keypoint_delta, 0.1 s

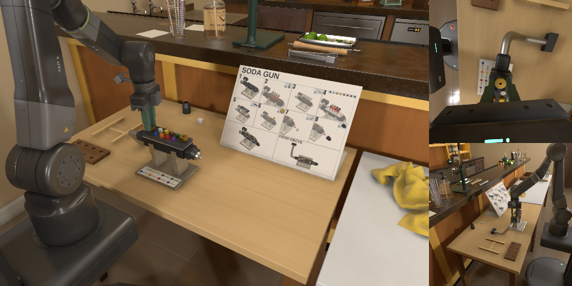R -216 484 877, 0 100 0, 29 0 96, 24. Base. Camera 1416, -1 54 84, 100 2 0

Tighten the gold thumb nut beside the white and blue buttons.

R500499501499500527501501472 B500500500
